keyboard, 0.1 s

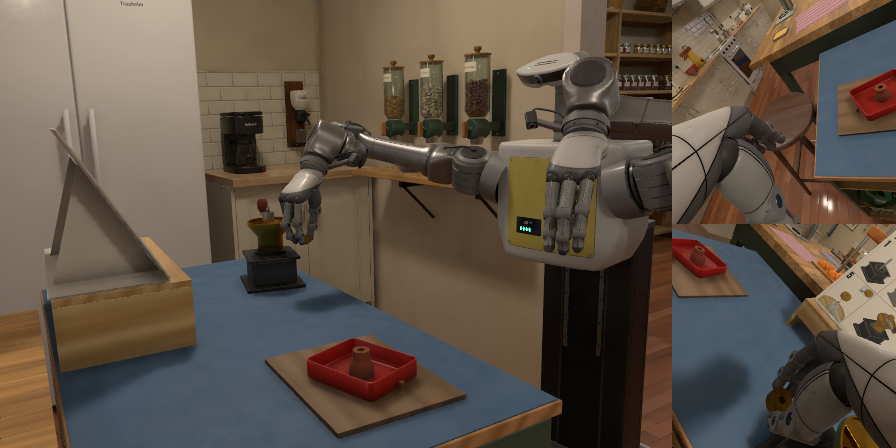R -79 259 1249, 0 100 0, -60 0 -80, 24, tips 15 30 134, 26 70 136, 7 70 135, -11 46 60. L 320 179 811, 0 100 0, 49 0 87, 104, tips 9 10 133, 25 -112 135, 6 -113 135, -11 -113 131. Base. Camera 390, -1 18 98, 100 4 0

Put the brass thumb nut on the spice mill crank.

R> a12 r17 w11 q3 x15
